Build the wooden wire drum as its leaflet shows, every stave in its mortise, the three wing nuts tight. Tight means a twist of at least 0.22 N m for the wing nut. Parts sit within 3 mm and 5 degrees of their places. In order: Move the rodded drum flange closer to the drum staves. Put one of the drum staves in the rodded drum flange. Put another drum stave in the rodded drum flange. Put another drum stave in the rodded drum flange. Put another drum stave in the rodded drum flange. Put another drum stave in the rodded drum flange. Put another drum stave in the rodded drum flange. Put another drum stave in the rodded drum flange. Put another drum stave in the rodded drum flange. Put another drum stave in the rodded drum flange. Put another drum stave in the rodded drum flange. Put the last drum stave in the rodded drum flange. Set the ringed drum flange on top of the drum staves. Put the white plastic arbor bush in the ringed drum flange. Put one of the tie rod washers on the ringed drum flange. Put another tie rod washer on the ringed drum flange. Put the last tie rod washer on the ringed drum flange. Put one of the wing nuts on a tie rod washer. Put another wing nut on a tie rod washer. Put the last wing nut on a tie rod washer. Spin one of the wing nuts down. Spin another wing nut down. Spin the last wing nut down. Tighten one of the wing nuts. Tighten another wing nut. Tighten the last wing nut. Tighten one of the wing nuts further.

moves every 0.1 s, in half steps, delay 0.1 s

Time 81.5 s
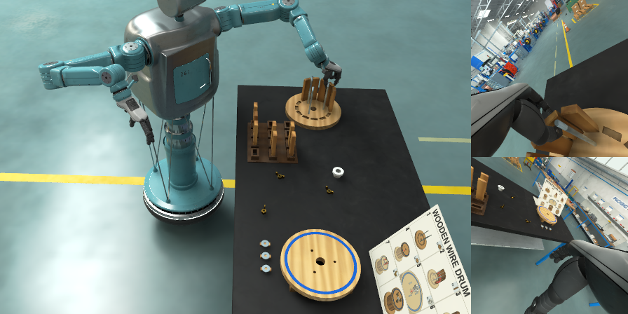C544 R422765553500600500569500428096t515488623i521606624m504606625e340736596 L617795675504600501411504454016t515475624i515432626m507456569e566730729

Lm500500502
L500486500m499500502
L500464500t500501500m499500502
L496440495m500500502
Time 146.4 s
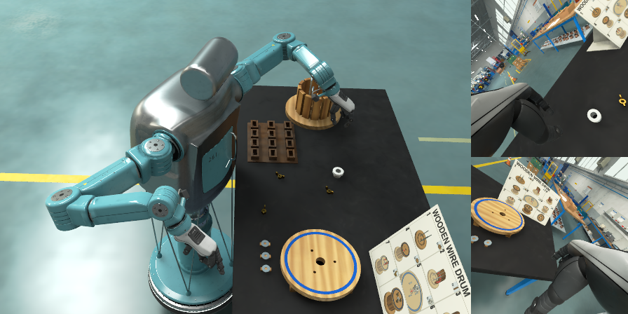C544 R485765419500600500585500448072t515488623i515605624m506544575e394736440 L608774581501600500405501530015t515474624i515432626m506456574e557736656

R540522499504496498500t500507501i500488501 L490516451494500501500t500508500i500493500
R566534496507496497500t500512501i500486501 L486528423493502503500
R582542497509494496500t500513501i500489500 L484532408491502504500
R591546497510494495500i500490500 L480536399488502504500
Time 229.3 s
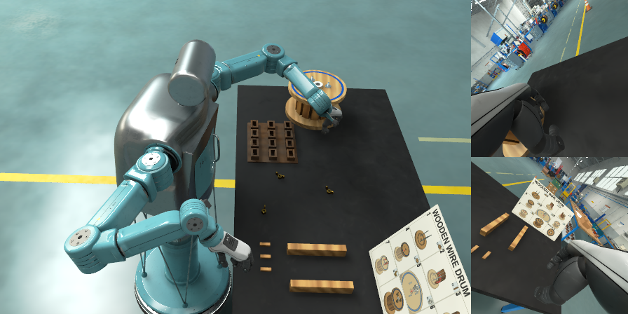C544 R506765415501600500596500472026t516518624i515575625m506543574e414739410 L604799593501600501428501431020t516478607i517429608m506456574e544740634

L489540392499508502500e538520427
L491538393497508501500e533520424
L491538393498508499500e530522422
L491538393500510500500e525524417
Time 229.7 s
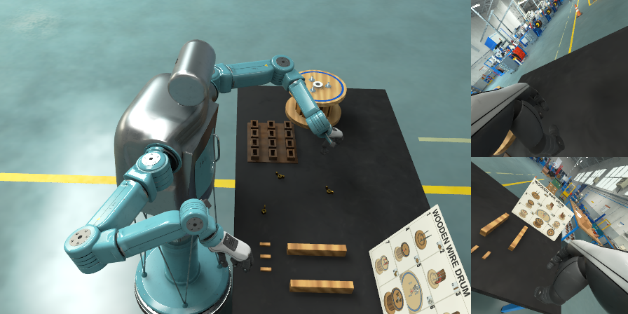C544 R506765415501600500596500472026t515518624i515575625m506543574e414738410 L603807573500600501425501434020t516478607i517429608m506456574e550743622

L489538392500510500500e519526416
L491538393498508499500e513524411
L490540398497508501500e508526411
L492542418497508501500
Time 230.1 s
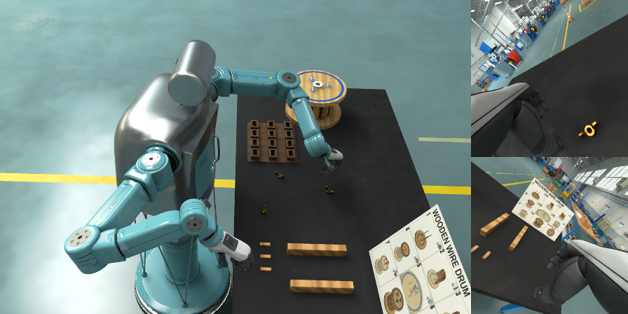C544 R506765415501600500596500472026t516518624i515575625m506543574e414739410 L600816548500600500420500440020t516478607i517429608m506456574e555749599

L496544450
L499532478
L499514494
hold
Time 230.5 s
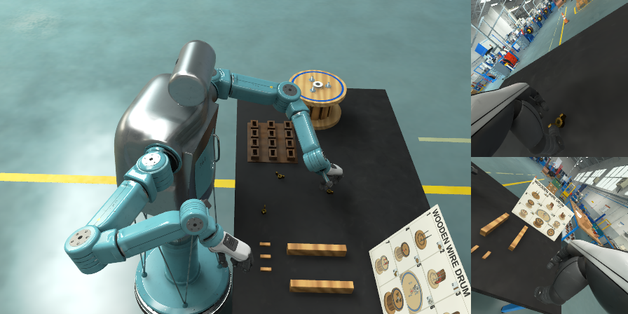C544 R507765415501600500596500472026t516518624i515575625m506543574e415739410 L600822541500600500419499441020t516478607i517429608m506456574e555753592

hold
hold
L498514499
L498528499
L498532499
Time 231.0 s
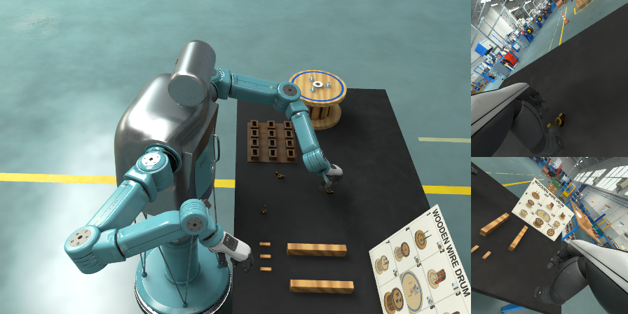C544 R507765415501600500596500472026t516518624i515575625m506543574e415739410 L600823541500600499419500442020t516478607i517429608m506456574e554754592

L500526500
L500518500
L500510500
hold
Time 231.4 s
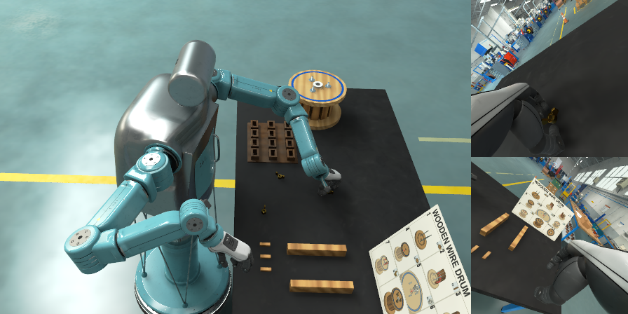C544 R506765415501600500596500472026t515518624i515575625m506543574e415739410 L599829541500600500419500441020t516478607i517429608m506457573e554757591

Lm500500502
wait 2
Lt501495500i501505500
hold
Li501505500
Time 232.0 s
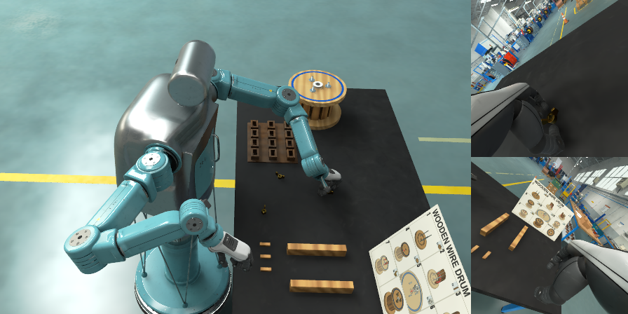C544 R506765415501600500596500472026t515518624i515575625m506543574e415739410 L599829541500600500419500442016t517476607i517432608m506457573e554757591

Lt500498500i500505500
Lt500498500i500505500
Lt500498500i500505500
Lt501497500i501506500
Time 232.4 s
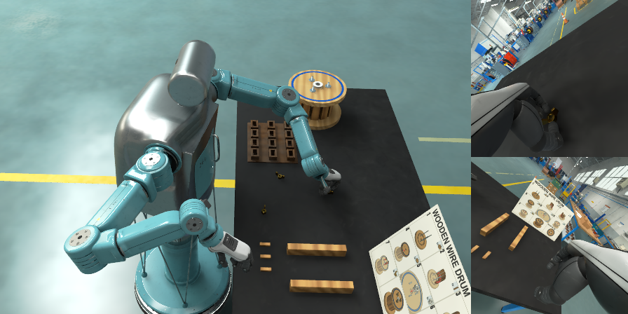C544 R506765415501600500596500472026t515518624i515575625m506543574e415739410 L599829541500600500419500442010t517472607i518438608m506457573e554757591

Lt501496500i501506500
Lt500499499i500501499
Lt500499498i500502498m500500501
Lt500496498i501504497m500500498
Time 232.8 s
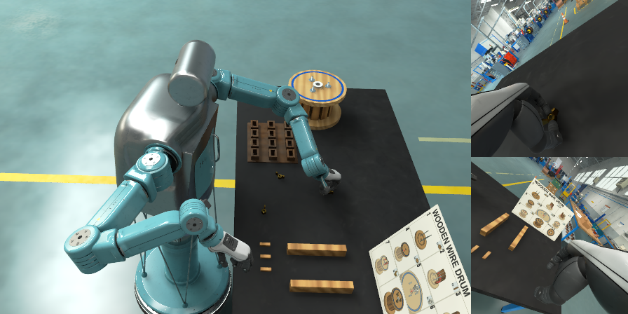C544 R506765415501600500596500472026t516518624i515575625m506543574e415739410 L599829541500600500419500442007t517470607i518440608m506457573e554757591

Lt500495498i501506497m500500497
L499492497m500500497
L501470498t501495498i501507497m500500497
L502440501t500497498i501506497m500500497e508464510
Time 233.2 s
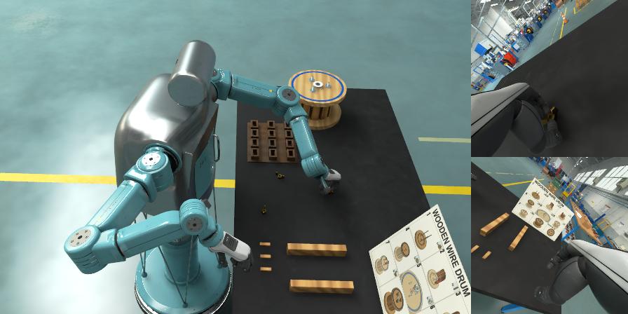C544 R507765415501600501596500472026t516518624i515575625m506543574e415739410 L599828541500600499419499442005t518469606i518441608m506456570e554756592

L499416502t500499499i501504498m500500497e510450511
L500404500m500500497e509446512
L500400500m500499499
L500412500502500501500i501505498
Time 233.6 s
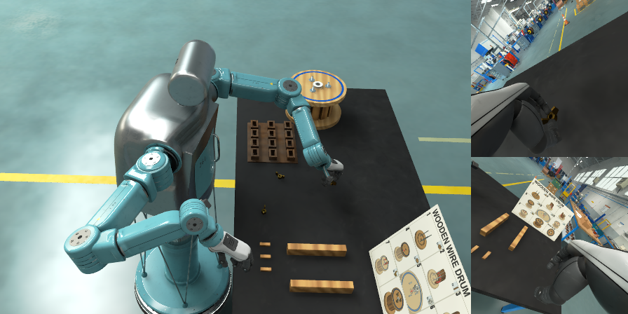C544 R506765415501600500596500472026t515518624i515575625m506543574e414739410 L599813541500600499419500442005t518469607i518441608m506456566e555748594

L500432500i501504498
L500458500
hold
hold
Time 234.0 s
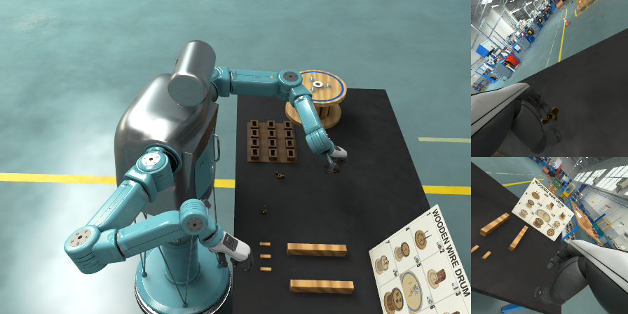C544 R506765415501600501596500472026t515518624i515575625m506543574e414739410 L599798541500600500419500442005t518469607i519441608m506455566e556741595

hold
hold
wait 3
B497503500
B488511500
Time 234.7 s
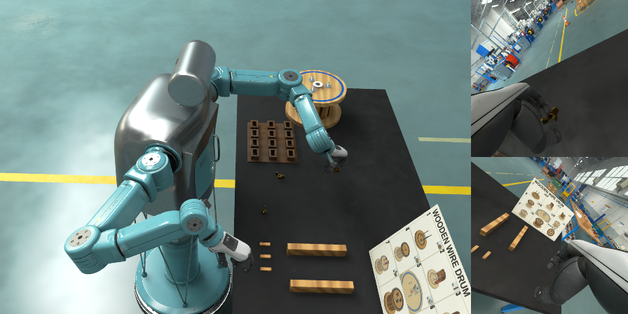C544 R506765416500600501596500472026t515518624i515575625m506543574e414739410 L599798541500600500419500442005t518469607i519441608m506455566e556741596

B475521499
B465528498
B462531498
L498500499 B465530499
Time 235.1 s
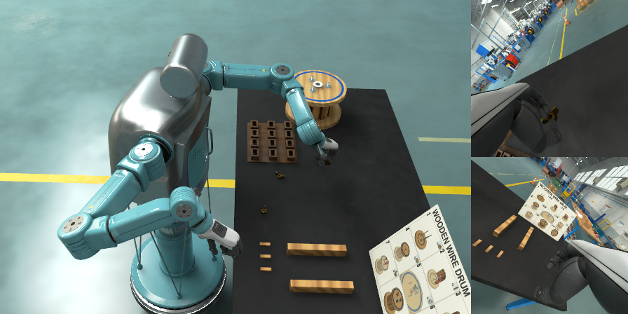C544 R496764430501600500596499471026t516518624i515575625m506543574e404739425 L589798555500600500419500442005t518469607i519441608m506455566e546741609

B473523499
B485513499
hold
hold
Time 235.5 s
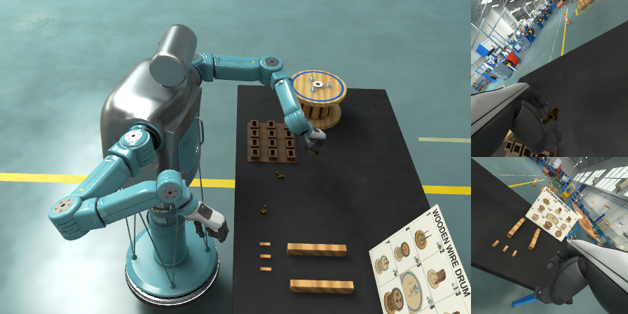C544 R489764439501600500596499471026t516518624i515575625m506543574e398739434 L583798564500600500418500442005t518469607i519441608m506455566e541741618

hold
hold
hold
hold
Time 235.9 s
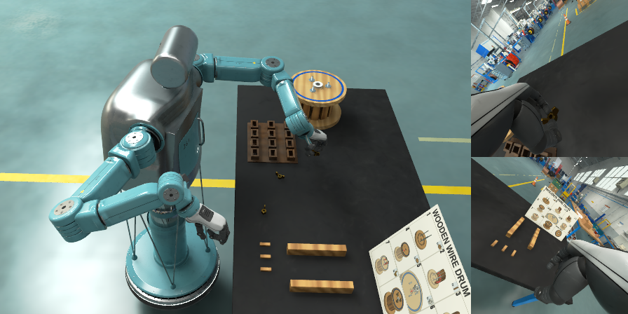C544 R490765438501600500596500471026t516518624i515575625m506543574e398739433 L584798563500600500418500442005t518469607i519441608m506455566e541741617

hold
L502496523500508500500
L504490547500516500500
L509486574500524500500
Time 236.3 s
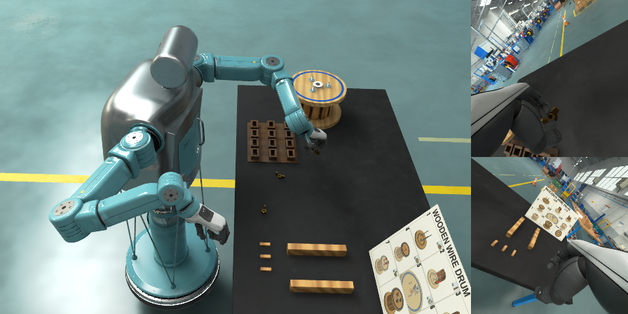C544 R490765438501600501596500471026t515518624i515575625m506543574e398739433 L584797566500600500416500445005t518469606i519441608m506455566e541741619

L511484592500528500500i500505498
L512482602500532500500t500498499e470484618
L511480603500534500500i501506497m500500499e459482616
L510482605500534500500t500497498m500500498e448488614
